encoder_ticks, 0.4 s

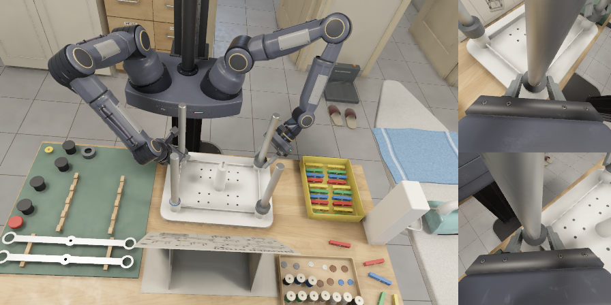R joints 7 65 23 96 -8 54 -120, 346 9 76, -55 44 -71, 62 79 0, 49. L joints 73 38 25 121 34 27 -143, 350 311 76, 41 -58 -71, -81 -58 0, 49. Torso joints 580. Base. Camera 1086 65 1061, -61 10 -79, 0 99 13
2131,2786,2314,3146,1960,2661,685,49,2883,2485,2338,3419,2438,2361,421,49,580,0,0,2048

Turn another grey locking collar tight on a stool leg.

2222,2722,2321,3324,2080,2362,774,45,2720,2517,2234,3259,2213,2598,458,46,581,0,0,2048
